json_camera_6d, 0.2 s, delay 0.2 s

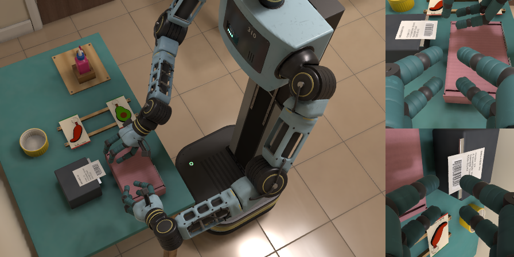R -253 86 1597, -66 62 42, -57 -6 -82, 19, tips 19 -18 131, 19 17 131, -19 18 131, -19 -18 131. L -177 188 1501, -51 -42 75, 85 -40 35, 13, tips 18 15 131, 19 -15 131, -19 -15 131, -19 15 131. Base. Camera 1574, 7 -48 -87
{"right": {"position": [-0.253, 0.086, 1.597], "rotation": [0.486, 0.780, -0.393, -0.569, -0.059, -0.820], "gripper": 0.019, "thumb": [0.019, -0.018, 0.131], "index": [0.019, 0.017, 0.131], "middle": [-0.019, 0.018, 0.131], "ring": [-0.019, -0.018, 0.131]}, "left": {"position": [-0.177, 0.188, 1.501], "rotation": [-0.151, -0.813, -0.563, 0.847, -0.400, 0.350], "gripper": 0.013, "thumb": [0.018, 0.015, 0.131], "index": [0.019, -0.015, 0.131], "middle": [-0.019, -0.015, 0.131], "ring": [-0.019, 0.015, 0.131]}, "base": [0.000, 0.000, 0.000]}

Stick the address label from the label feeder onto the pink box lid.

{"right": {"position": [-0.273, 0.107, 1.613], "rotation": [0.486, 0.780, -0.394, -0.569, -0.059, -0.820], "gripper": 0.019, "thumb": [0.019, -0.018, 0.131], "index": [0.019, 0.018, 0.131], "middle": [-0.019, 0.018, 0.130], "ring": [-0.019, -0.018, 0.131]}, "left": {"position": [-0.177, 0.188, 1.501], "rotation": [-0.151, -0.813, -0.563, 0.847, -0.400, 0.350], "gripper": 0.013, "thumb": [0.018, 0.015, 0.131], "index": [0.019, -0.015, 0.131], "middle": [-0.019, -0.015, 0.131], "ring": [-0.019, 0.015, 0.132]}, "base": [0.000, 0.000, 0.000]}
